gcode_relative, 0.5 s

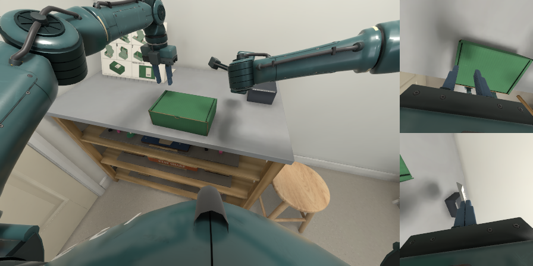R 628 -119 198, 90 -21 -39, 38 -8 92, 0. L 641 170 155, 0 0 -100, -23 -97 0, 36. Base. Head 3 47. Camera 109 4 435, 68 4 -73, 5 -100 0

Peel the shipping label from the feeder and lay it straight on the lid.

T1 G91 G1 X-49.1 Y121.1 Z-2.8 A-0.4 B-2.0 C0.0 S0.2
